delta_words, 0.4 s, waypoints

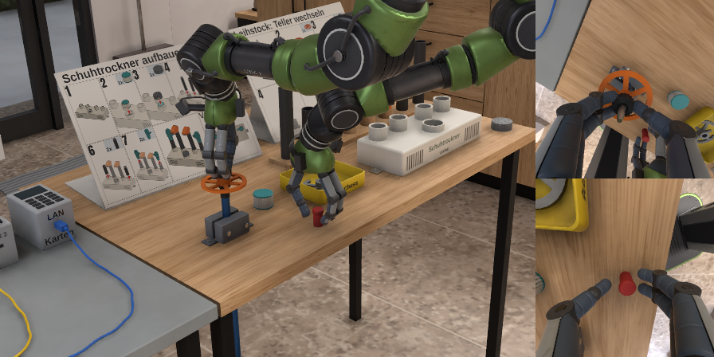R 65 657 1311, 6 100 -4, 78 -7 -62, 35, tips 0 -27 145, 12 26 146, -12 25 147. L -106 549 1291, -3 99 -10, 29 10 95, 18, tips 0 17 144, 12 -18 146, -12 -17 146. Base. Camera 685, -2 41 91, 100 5 0

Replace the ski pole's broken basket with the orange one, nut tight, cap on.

R near 1 tipaway 0t500500500i500501500m500500500 L near 2 cw 62 close 15t500466479i500529485m500527487 B500500500
